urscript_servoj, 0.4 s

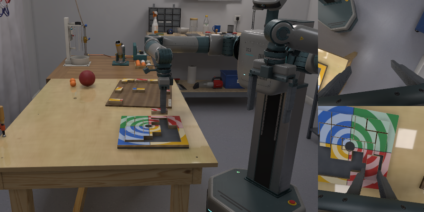R joints 90 38 -91 107 -90 90 101, 582 -172 85, -1 0 -100, -53 -85 1, 38. L joints 111 58 -94 91 101 -103 35, 603 427 258, 0 0 -100, 0 100 0, 128. Torso joints 594. Base. Camera 1483 1032 620, -56 -76 -33, -81 58 2
servoj([1.5728, 0.6562, -1.5832, 1.8609, -1.5661, 1.5647, 1.7633]) # right
rq_move(179) # right
servoj([1.9318, 1.0073, -1.6435, 1.5939, 1.7685, -1.7970, 0.6029]) # left
rq_move(0) # left
set_torso([0.594])
set_base([0.000, 0.000, 0.0000])

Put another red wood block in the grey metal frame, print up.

servoj([1.5438, 0.5277, -1.5928, 1.7256, -1.6005, 1.5369, 1.7566]) # right
rq_move(203) # right
servoj([1.9321, 1.0077, -1.6431, 1.5945, 1.7694, -1.7970, 0.6033]) # left
set_base([0.000, 0.000, 0.0001])
